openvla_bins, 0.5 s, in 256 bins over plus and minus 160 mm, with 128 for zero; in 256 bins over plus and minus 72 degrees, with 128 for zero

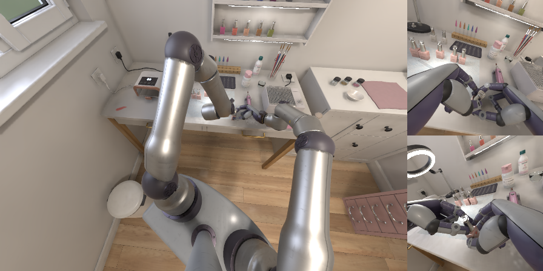R 190 -122 828, -84 25 49, 4 -86 51, 27, tips 16 31 137, 24 74 138, 6 74 138, -11 28 71. L 177 -139 803, 74 29 61, 24 73 -64, 0, tips 14 -37 137, 23 -62 138, 5 -32 79, -11 -28 70. Camera 678, 0 -52 -86

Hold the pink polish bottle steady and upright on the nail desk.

128 128 128 128 128 128 30 129 124 129 128 130 128 128 130 129 128 128 128 129 127 128 129 136 142 0 129 121 124 127 134 123 128 128 128 128 128 128
